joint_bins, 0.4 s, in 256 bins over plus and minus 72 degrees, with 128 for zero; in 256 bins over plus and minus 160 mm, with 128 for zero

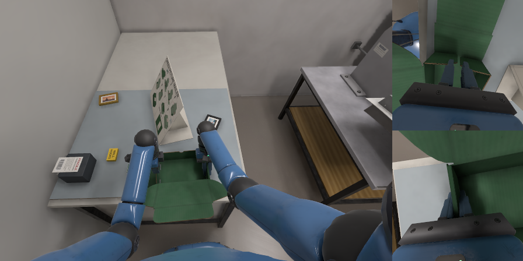R joints -12 26 58 7 -111 14, 459 -107 41, -47 1 -88, 2 100 0, 14. L joints -12 12 91 0 -105 -79, 486 125 86, -3 0 -100, 100 -2 -3, 21. Torso joints 833. Base. Camera 94 -9 871, 60 -7 -80, -12 -99 0

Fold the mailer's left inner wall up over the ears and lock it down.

128 128 127 128 129 128 25 128 128 128 128 128 128 64 128 128 128 128
